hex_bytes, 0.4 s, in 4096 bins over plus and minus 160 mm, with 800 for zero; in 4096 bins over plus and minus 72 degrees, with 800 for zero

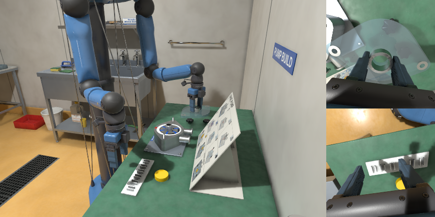R -173 481 686, 0 100 0, 27 0 96, 75. L 180 470 1139, 1 100 0, 79 0 62, 48. Base. Camera 596, -1 38 92, 100 2 0

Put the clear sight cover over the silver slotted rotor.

80080080080080080033879C2507387F37FE58B994800800800
